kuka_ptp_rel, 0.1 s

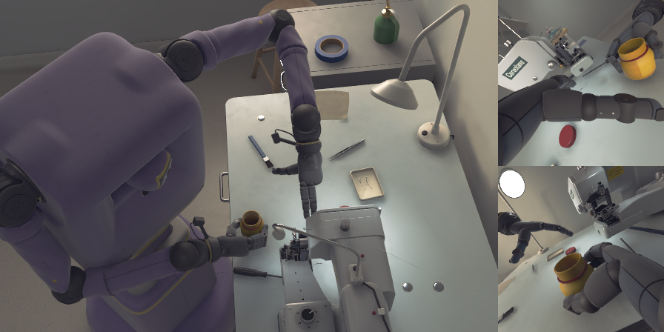R joints 19 6 -52 99 -145 31 -128, 382 153 805, -24 89 -39, 97 26 1, 54, tips 17 6 105, 26 76 106, 7 76 106. L joints 49 79 -60 121 74 -38 0, 441 303 846, 4 -6 -100, -74 67 -7, 83, tips 88 17 67, 26 -119 95, 7 -119 95. Torso joints 286. Camera 970 -366 2111, -44 41 -80, 74 66 -8

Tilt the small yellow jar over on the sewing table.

R: PTP_REL {A1 -1.94, A2 2.47, A3 0.46, A4 3.80, A5 -0.38, A6 0.63, A7 0.54}
R: GRIP(39.9)
